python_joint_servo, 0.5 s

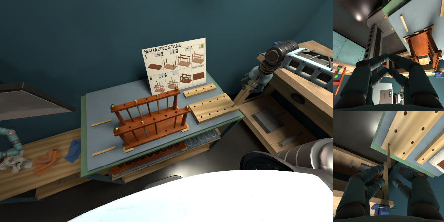R joints 92 90 -101 92 79 -72 -28, 438 -563 1006, 16 -17 -97, 83 56 4, 18, tips 19 -17 131, 19 17 131, -19 17 131, -19 -17 131. L joints 117 88 -117 96 -54 104 -18, 347 382 1104, -30 -53 -79, 87 -50 0, 0, tips 19 8 130, 19 -5 130, -19 -7 130, -19 6 130. Torso joints 786. Base. Head -16 57. Camera 120 -20 1473, 53 -15 -84, -28 -96 0
right.servo_j([1.606, 1.567, -1.768, 1.613, 1.373, -1.255, -0.497])
right.gripper.move(0.018)
right.move_thumb(0.019, -0.017, 0.131)
right.move_index(0.019, 0.017, 0.131)
right.move_middle(-0.019, 0.017, 0.131)
right.move_ring(-0.019, -0.017, 0.131)
left.servo_j([2.040, 1.540, -2.036, 1.670, -0.938, 1.807, -0.319])
left.gripper.move(0.000)
left.move_thumb(0.019, 0.008, 0.130)
left.move_index(0.019, -0.005, 0.130)
left.move_middle(-0.019, -0.007, 0.130)
left.move_ring(-0.019, 0.006, 0.130)
torso.move(0.786)
base.move(0.000, 0.000, 0.000)
head.move(-0.284, 0.989)

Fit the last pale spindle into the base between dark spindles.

right.servo_j([1.598, 1.567, -1.772, 1.617, 1.368, -1.242, -0.491])
right.gripper.move(0.019)
right.move_thumb(0.019, -0.018, 0.131)
left.move_thumb(0.019, 0.006, 0.129)
left.move_index(0.019, -0.001, 0.129)
left.move_middle(-0.019, -0.003, 0.129)
left.move_ring(-0.019, 0.002, 0.129)
